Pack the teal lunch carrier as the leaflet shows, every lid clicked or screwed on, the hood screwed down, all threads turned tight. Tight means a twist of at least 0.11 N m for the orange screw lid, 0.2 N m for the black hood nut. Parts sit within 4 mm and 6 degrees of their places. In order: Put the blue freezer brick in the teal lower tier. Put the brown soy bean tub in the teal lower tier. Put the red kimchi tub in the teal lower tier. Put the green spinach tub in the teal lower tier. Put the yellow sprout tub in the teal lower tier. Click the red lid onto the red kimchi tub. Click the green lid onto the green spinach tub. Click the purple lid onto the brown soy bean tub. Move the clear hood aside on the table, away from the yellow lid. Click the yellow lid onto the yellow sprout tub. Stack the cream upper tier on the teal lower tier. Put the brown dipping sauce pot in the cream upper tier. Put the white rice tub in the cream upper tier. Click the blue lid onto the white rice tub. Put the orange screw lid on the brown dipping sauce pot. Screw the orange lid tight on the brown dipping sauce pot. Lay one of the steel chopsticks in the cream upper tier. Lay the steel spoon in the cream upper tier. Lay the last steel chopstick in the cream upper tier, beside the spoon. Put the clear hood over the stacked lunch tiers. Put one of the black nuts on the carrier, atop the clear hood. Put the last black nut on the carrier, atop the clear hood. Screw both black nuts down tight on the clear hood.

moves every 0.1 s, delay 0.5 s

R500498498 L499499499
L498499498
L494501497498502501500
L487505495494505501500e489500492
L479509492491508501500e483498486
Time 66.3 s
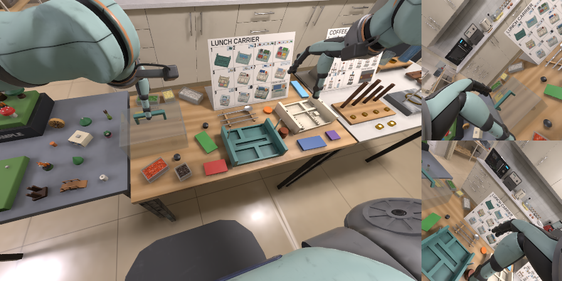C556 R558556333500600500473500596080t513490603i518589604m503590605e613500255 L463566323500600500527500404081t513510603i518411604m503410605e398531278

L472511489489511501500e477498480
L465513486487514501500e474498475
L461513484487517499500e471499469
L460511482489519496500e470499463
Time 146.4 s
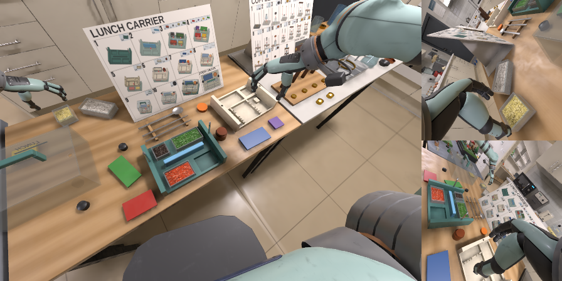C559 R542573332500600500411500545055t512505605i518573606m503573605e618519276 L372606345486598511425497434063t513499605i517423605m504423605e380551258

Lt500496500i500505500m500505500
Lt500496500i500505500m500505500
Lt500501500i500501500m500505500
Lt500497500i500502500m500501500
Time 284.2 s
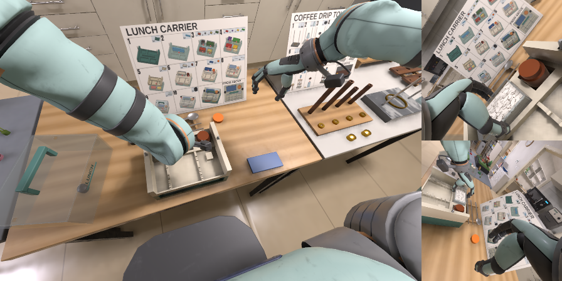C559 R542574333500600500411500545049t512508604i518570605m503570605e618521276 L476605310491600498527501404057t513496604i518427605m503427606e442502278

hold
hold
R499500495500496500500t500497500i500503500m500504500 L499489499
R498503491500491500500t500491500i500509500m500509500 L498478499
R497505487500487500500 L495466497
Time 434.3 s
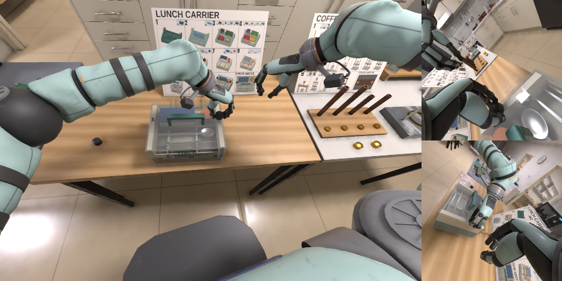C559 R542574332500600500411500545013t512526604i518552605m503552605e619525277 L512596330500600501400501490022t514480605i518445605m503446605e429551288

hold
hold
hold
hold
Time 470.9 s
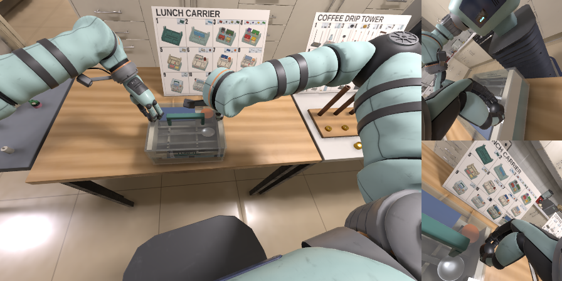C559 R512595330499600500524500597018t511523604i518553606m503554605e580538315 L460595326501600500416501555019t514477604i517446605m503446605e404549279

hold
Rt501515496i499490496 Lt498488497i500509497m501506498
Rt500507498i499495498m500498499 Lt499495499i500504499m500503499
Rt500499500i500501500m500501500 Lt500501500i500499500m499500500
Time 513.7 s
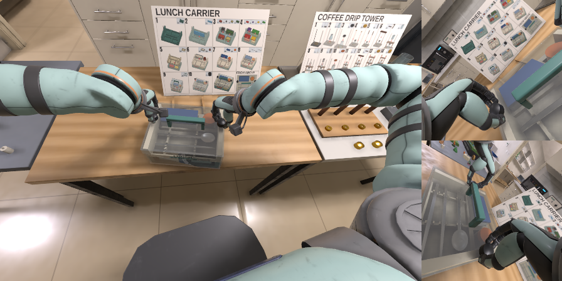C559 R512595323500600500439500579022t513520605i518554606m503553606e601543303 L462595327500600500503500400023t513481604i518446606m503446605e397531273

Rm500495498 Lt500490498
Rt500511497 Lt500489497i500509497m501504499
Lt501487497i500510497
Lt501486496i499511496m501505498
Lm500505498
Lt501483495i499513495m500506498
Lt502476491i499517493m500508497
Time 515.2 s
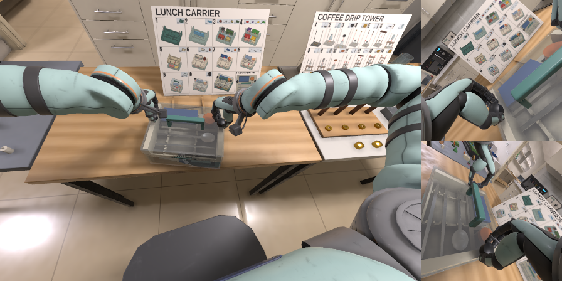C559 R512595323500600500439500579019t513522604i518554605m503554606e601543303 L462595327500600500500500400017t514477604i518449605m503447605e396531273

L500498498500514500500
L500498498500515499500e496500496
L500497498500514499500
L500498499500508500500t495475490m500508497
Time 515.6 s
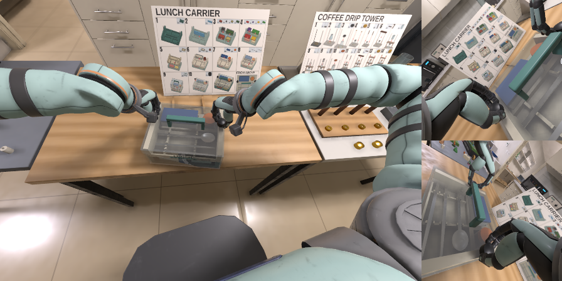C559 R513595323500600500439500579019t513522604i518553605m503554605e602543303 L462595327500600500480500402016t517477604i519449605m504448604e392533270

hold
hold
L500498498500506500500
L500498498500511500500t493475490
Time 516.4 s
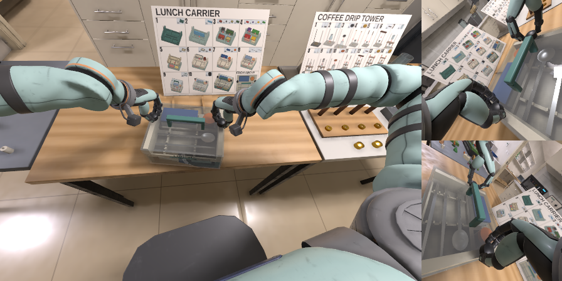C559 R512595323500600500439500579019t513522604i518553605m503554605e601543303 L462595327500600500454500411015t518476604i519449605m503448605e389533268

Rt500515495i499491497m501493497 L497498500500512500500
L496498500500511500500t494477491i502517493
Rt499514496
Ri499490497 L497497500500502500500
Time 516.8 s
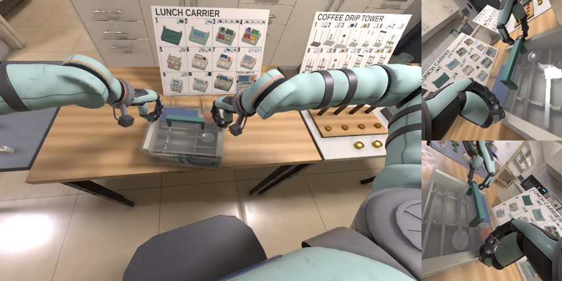C559 R512595323500600500439500579019t513522604i519553605m503554605e601543303 L462595327501600500440501420014t517475604i518451605m503447605e388534267

Lt492478491i503518492
hold
hold
Lt495479490i499505498m500518492
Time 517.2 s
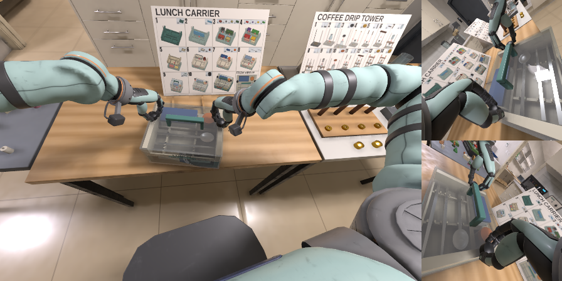C559 R512595323499600500439500579018t514523604i519554605m504555606e601543304 L462595327501600500427501432013t516474604i513451605m504447605e388536267

Lt495479490i499498502m500520491
L500499499t495480491i498505498m499518493
Lt496480491i499508496
hold
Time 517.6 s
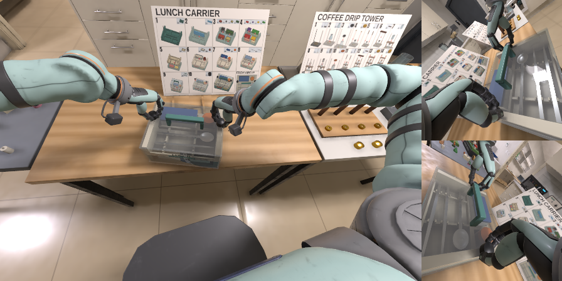C559 R512595323499600500439500579018t514524604i519554605m504555606e601543303 L462595327501600500425501433007t514471603i518459602m504445606e388536267

Lt499481492i501507497m501519492
hold
Lt499485495i501505498m500514495
L498498500t499495498i500501499m499505498
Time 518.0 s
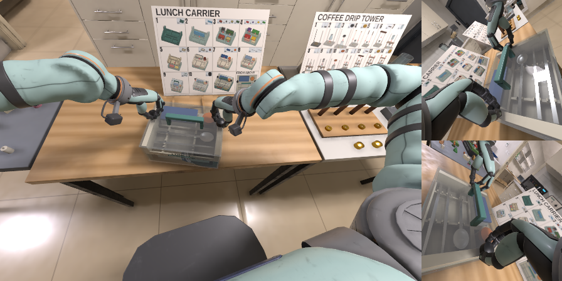C559 R512595323500600500439500579018t514524604i519554605m504555606e601543304 L462596327501600500425501433004t511470603i517462601m506445606e388536267

Lt500500499i500499500m499499500
Lt500501500i500498500m499498500
Lt499501500i499497500m499498500
Lt499501499i499497500m499498499
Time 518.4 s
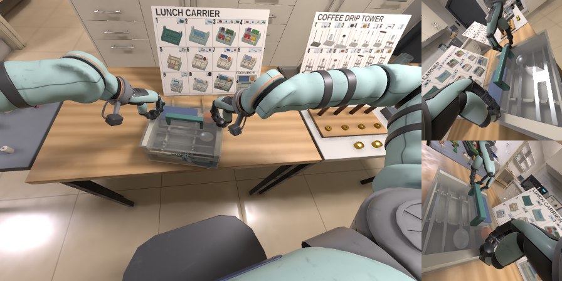C559 R512595323499600500439500579018t514524604i519555605m504555606e601543304 L463596326501600500425501434003t510470603i516465601m505446606e388536267

Rt497513496 Lt500505500i498489502m499496499
Lt501512501i498476504m500491499
Lt502510501i500470504m500493499
Li501468504m500498500
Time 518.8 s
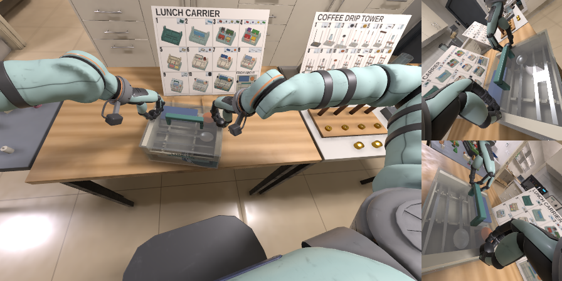C559 R512595323500600500439500579018t514524604i519555605m504555606e601543304 L462595327501600500425501434007t511473603i516464601m504443607e388536267

Li504483502m500502500
Li503500501
Lt501501501i501508501
hold
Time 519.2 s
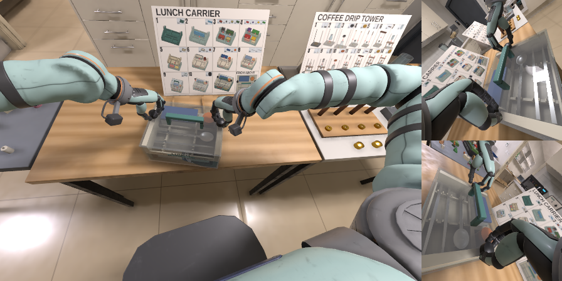C559 R512595323500600500439500579018t514524604i519555605m504555606e601543304 L462595326501600500425501433018t510478603i515458600m503437606e388536267

Li500504500
hold
hold
R501498499t498519493i498485494m500490496 L498498505500497501500
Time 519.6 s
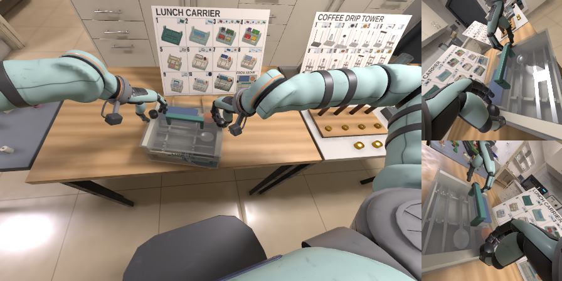C559 R512595323500600500439500579018t514524604i519554605m504555606e602543303 L462595327501600500426501433039t512484604i518429605m503436606e388536267

Rt499520493m500489496 L496497509501492501500
Ri499485494 L497497506501479501500
R501498499t499521492 L499498501500465501500
R501499499 L501498499500457500500
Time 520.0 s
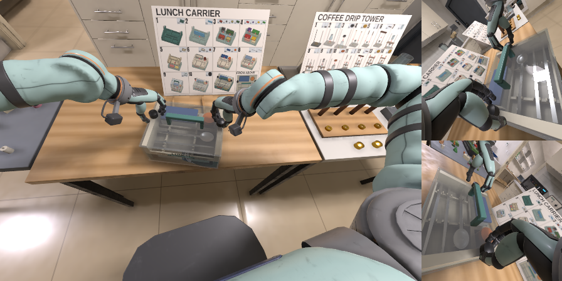C559 R512595323500600500439500579018t514524604i519554605m504555606e602543303 L462595327501600500426501433036t513485605i518437605m503436606e388536267

R501500499 L501498500501454500500
R501501499 L501498501501457500500
R501502500 L500498500501464501500t500497500i500503500m500504500
R501503500 L500498499501479501500t500494500i500505500m500506500
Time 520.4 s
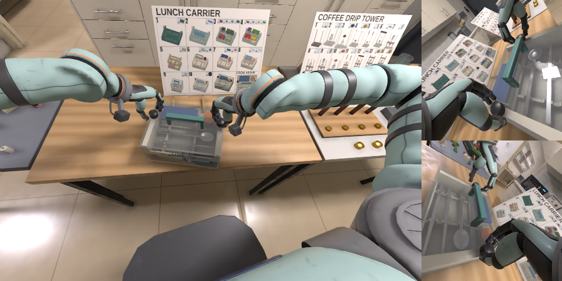C559 R512595323500600500439500579017t513524604i518553605m503554605e602543303 L461595330499600500443500418036t513485605i518437605m503436606e390534267

Li500505500m500506500
Lt500495500i500505500m500506500
L500499500t500499500i500505500m500506500
Li500506500m500506500
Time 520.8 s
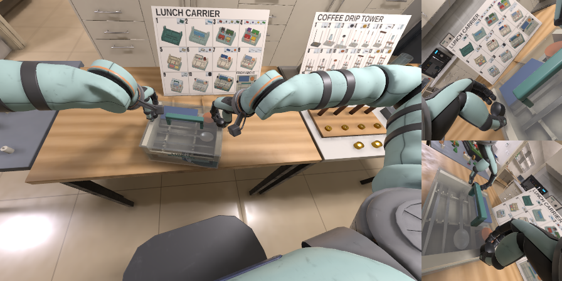C559 R512596323500600500439499579017t513524604i519553605m503554605e601543304 L461595330500600500504500400036t513485605i518437605m503436606e396530273

Li500506500m500506500
Li500501500m500506500
Lt500492498i500504498m501502498
Lt501481495i499511496m501504497
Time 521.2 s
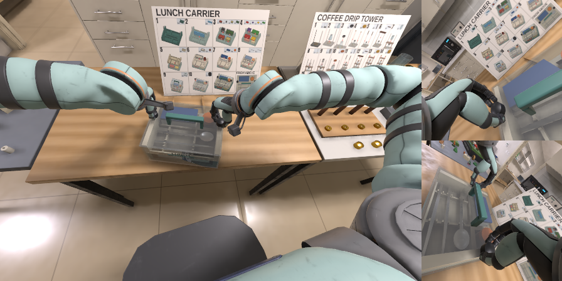C559 R512596323500600500439499579017t513524604i519552604m503554605e601543304 L460595330500600501516501401024t513480605i518443605m503444606e400528275

Lt503471489i499517493m501508495
Lt503471489i499518493m500510496
Lt503471488i499519492m500510495
Lt503470488
L500498500500504500500i498520492m501511495
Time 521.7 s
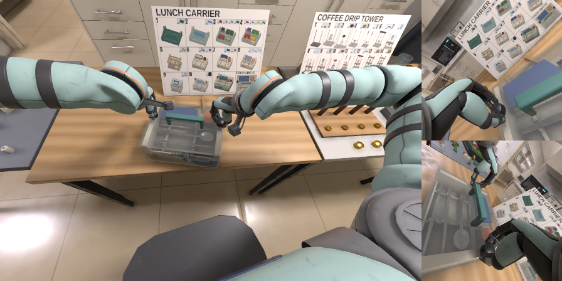C559 R512596323500600500439499579017t513523604i519552604m503554605e601543304 L460595330499600501516501401020t513480605i518447605m503448606e400528275

Rt498521492 L500498500500509500500t503469487
L500498499500511500500t503467485i500522490
L500498499500511500500t503465484i504524490m501511495
R502502499 L501498499500511500500t502466485i503523490
L501498500500512500500t500471488i500520492m501509496
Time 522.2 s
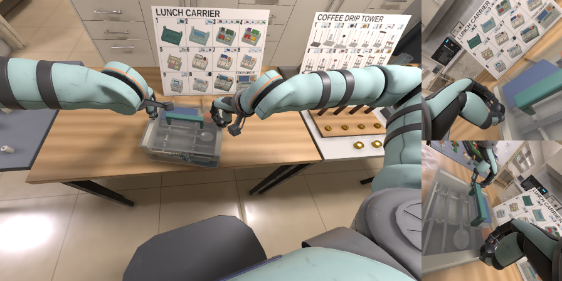C559 R512596323500600500439499579017t513524604i519552604m503554605e601543304 L460595330499600501516501401017t513478604i518448605m503449605e400528275

L501498500500512500500t500467485i500523489m501510495
L501498499500510500500t500464482i499525488m501511494
L501498499500506500500t499463481m501512494
hold
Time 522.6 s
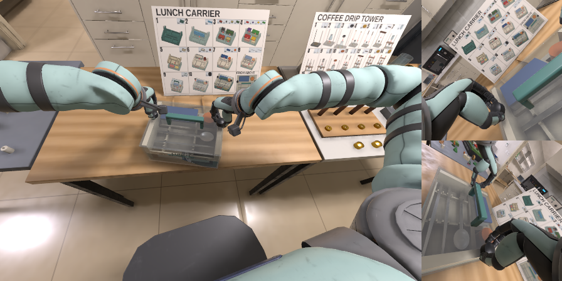C559 R512596323500600500439499579017t513523604i519552604m503554605e601543304 L461595330499600501501501400017t515478604i517447605m503449605e397530274

Lt499464482
Li496524488
L501497500499501500500
L501497500499502500500t498466483
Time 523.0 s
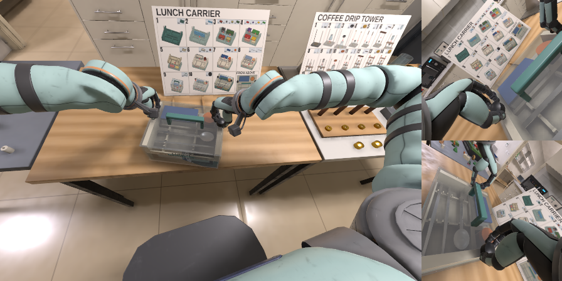C559 R512596323500600500439499579017t513523604i519552604m503554605e601543304 L461595330499600501484501401015t517477604i521449605m502450605e394532272

L501498500500503500500t497466484i497523489m503512494
L502498499500504500500
L502497499500504500500t497467484
L502497499500504500500t496468485i497522490
L503498499500504500500
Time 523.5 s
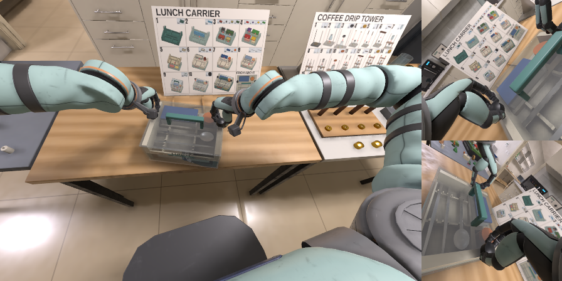C559 R512596323500600500439499579017t513524604i519552604m503554605e601543304 L461595330499600501482500402015t517477604i519448605m501450605e394532271

L503498499499504499500
L502497499499503499500
L502497499500502500500
hold
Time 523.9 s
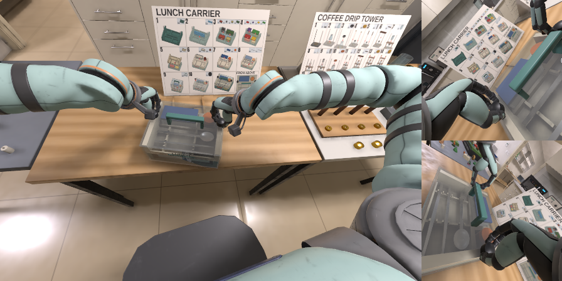C559 R512596323500600500439499579017t513523604i519552604m503554605e601543304 L461595330499600501478501403015t517477604i520448605m502449605e394532271

Lt496468485i500521490
hold
Rt497521493i498487496 Lt498476491i500516494m501510496
Lt498491498i501506499m501504499
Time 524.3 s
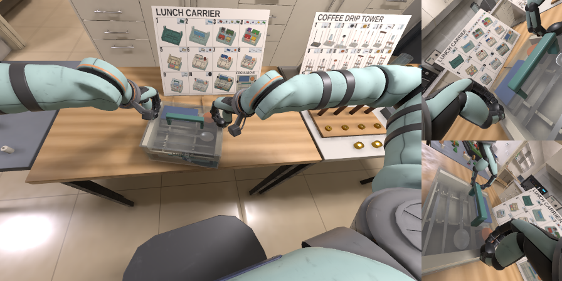C559 R512596323500600500439499579017t513523604i519552604m503554605e601543304 L462595330500600500473500404016t515477604i517448605m502448605e393532271

Lt501500500i501500500m500499500
L501498499t500501500i500499500
Lt500501499i499498499m500499499
Lt500501499i499498499m500498499
Lt500504500i500494500m500494500
Lt499510500i501488500m501488499
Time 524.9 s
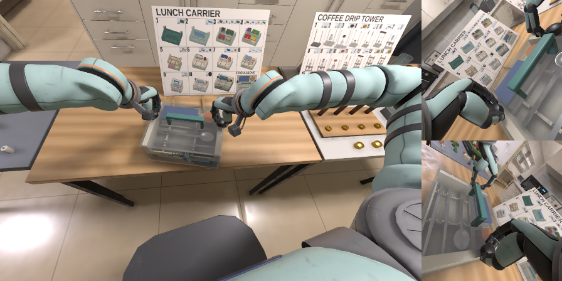C559 R512596323500600500439499579017t512523604i517553605m502554605e601543304 L462595330500600501472500404018t515478605i517448606m502447606e393532271

Lt498508500
Lt498505500i501493500m501493500
hold
hold
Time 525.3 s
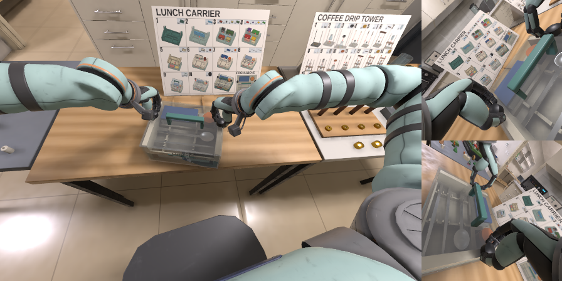C559 R512596323500600500439499579017t512523604i517553605m502554605e601543304 L462595330500600500472500404023t515480604i516445605m502444605e393532271

hold
Lm500501500
hold
hold
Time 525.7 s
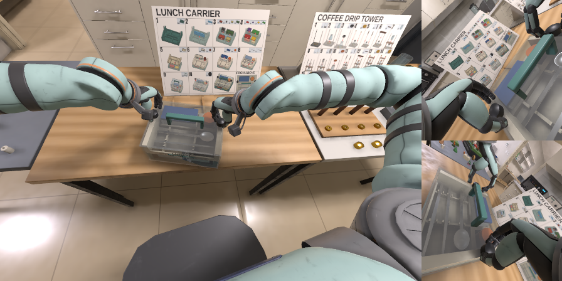C559 R512596323500600500439499579017t512523604i517553605m502554605e601543304 L462595330500600500472500404043t513488604i518434605m503433605e393532271

hold
hold
L501499500
hold
hold
L501494500
L501489499
L501487499
L501488499
L501492500
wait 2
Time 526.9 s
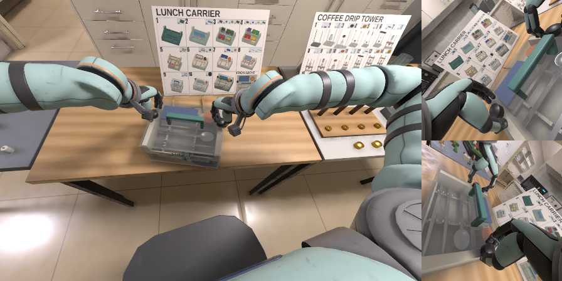C559 R512596323500600500439499579017t512523604i517553605m502554605e601543304 L462594330500600500472500404042t513488604i518434605m503434605e393532271

hold
Li500499500
Lt499505501i499493501m500509496
Lt499513501i497485501m501522483
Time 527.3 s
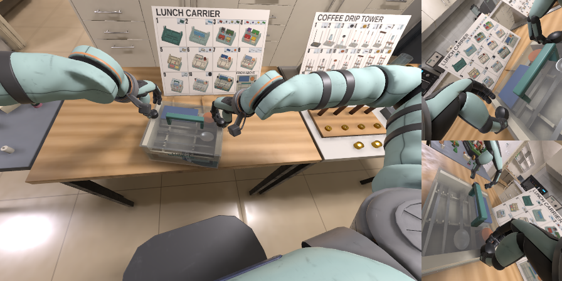C559 R512596323500600500439499579017t512523604i517553605m502554605e601543304 L462590330500600500472500404042t513488604i518434605m503434605e393529270

Lt500519499i496482499m501527468
Lt500517498i496485497m501519464
Li498492498
Lm501502489
Lm501500496
hold
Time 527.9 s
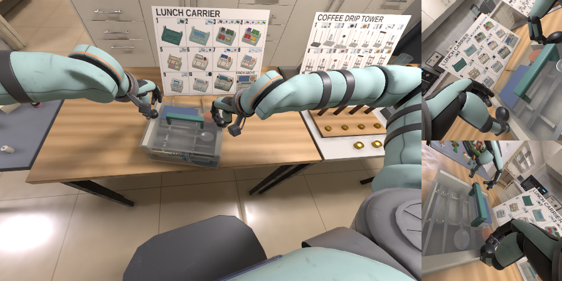C559 R512596323500600500439499579017t512523604i517553605m502554605e601543304 L462590330500600500472500404048t512497605i516422606m504450594e393529270

L500499499500499498500t501495501i500505501m500500499
L499499499500497494500t501489501i500511501
L499499499501494490500t500487501i499511501
L498499500501492487500t500487500i500512500
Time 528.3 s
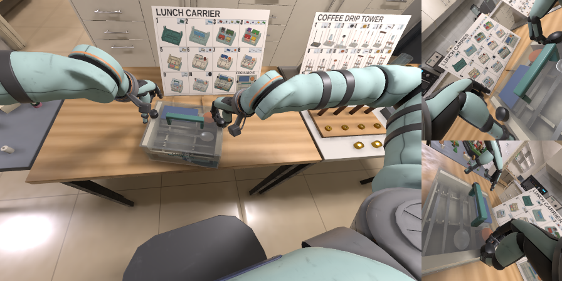C559 R512596323500600500439499579017t512523604i517553605m502554605e601543304 L462590330500600500472500404061t512511603i513411604m505463564e393529270

Rt497521492m502490496 L497500499500491485500t500488500i500513500
L498500499501491484500t500496500i500504500
L498500499501491484500t501484499i501514499m500500498e490512490
L498500499501491484500t500496500i500503500m500501500
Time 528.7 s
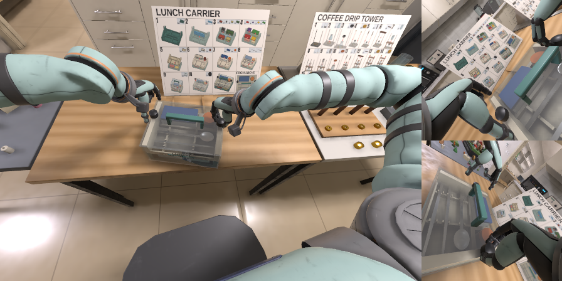C559 R512596323499600500439499579017t512523604i517553605m502554605e601543304 L462590330506600501475502403049t513503604i513420605m505463562e392530269

L498501498501491485500t500497500i500502500m500500501
L498501499501490485500m500500501
L498501499500490484500
L498501499501491484500
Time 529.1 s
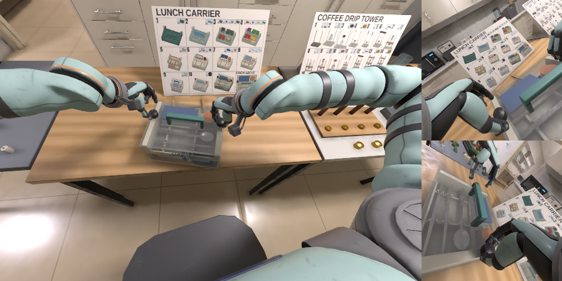C559 R512596323499600500439499579017t512523604i517553605m504554605e601543304 L461590330528596504490507401032t513492604i513431605m505463562e386535265

L498501499501491484500
L498501498501491484500
L499501498501491484500
L499502498501491485500
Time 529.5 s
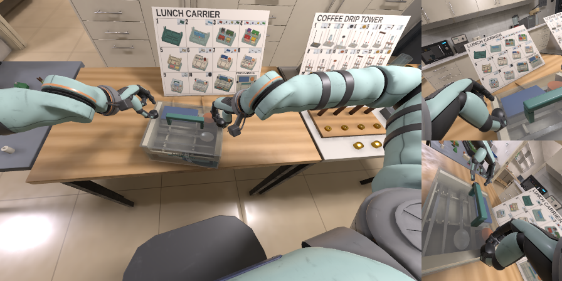C559 R512596323499600500439499579017t512523604i517553605m504554605e601544304 L461591330549586510507508401025t513486604i513435605m505464563e382542260

L500503499501492487500
L500505499501493489500
L500508499501496493500
L501510499500498497500e501511498
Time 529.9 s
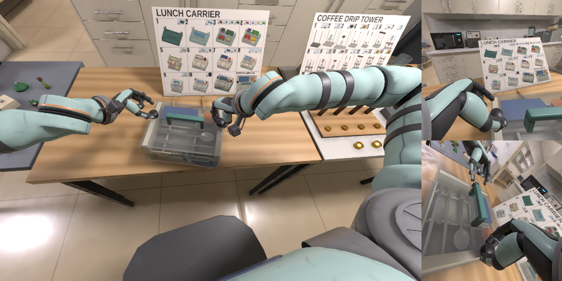C559 R512596323499600500439499579017t512523604i517553605m504554605e601544304 L460591330567572519522505403025t513487604i513435605m505464562e378551254

L501509499
hold
hold
hold
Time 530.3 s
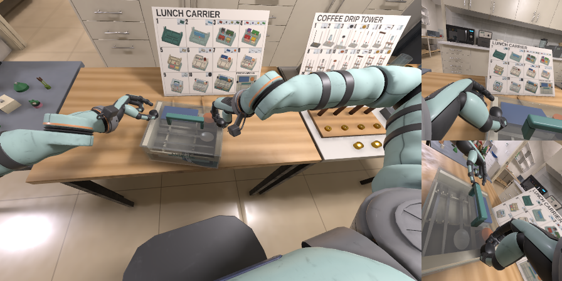C559 R512596323499600500439499579017t512523604i517553605m504554605e601544304 L460593330576558527533500406025t513487604i513435605m505464562e377562249

L501499501
L501500502t500497500i500502500
Lt500495500i500505500
Lt500495500
